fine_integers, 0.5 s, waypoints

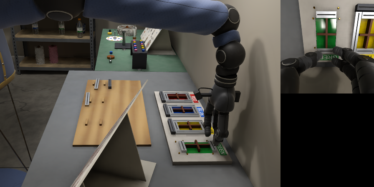R 1018 -222 60, 0 2 -100, -14 99 2, 23, tips 0 -23 177, 15 22 178, -15 22 178. Base. Camera 855 -1009 561, -9 90 -43, 99 12 4
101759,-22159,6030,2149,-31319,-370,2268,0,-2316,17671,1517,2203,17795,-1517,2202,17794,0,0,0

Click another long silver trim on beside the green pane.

93093,-17557,6513,7121,-30583,-333,1658,0,-2014,17629,1517,1864,17740,-1517,1865,17739,-17,-1,-1
